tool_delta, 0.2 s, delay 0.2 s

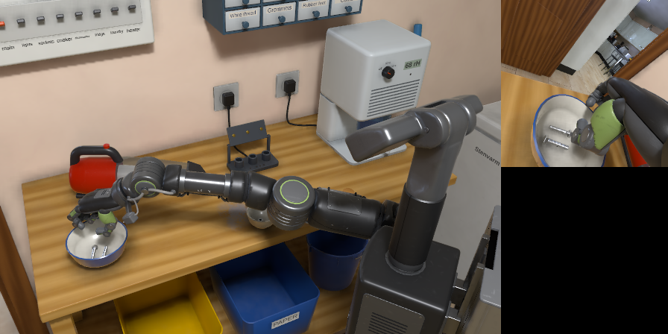R -357 757 800, -23 97 -3, -96 -22 18, 15, tips 18 29 98, 20 72 98, 7 50 70, -12 46 63, -26 44 57. Camera 1722, 1 58 81, 100 -1 0

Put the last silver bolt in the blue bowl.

R486491441501509501508t500495500i499505500m500500500r500500500l501500501
